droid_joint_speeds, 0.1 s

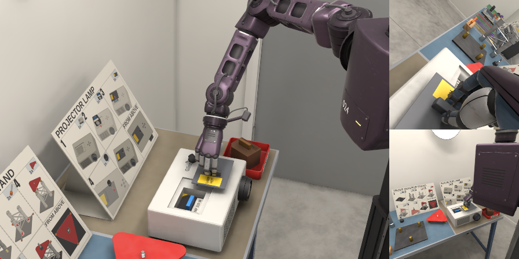R joints 71 74 -127 100 -35 15 83, 333 -289 943, 1 0 -100, 44 90 0, 7, tips 12 30 106, 19 49 107, 4 49 106, -9 34 55, -18 33 50. Torso joints 873. Base. Camera 641 911 1926, -17 -81 -57, -98 19 2

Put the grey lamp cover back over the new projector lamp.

[0.33, -0.63, -0.28, -0.16, 0.01, -0.23, 0.52, 1.00, 0.000, 0.000, 0.000, 0.000, 0.000, 0.000, 0.000, 0.000, 0.000, 0.000, 0.000, 0.000, 0.000, 0.000, 0.000, 0.000, 0.000, 0.000, 0.00]
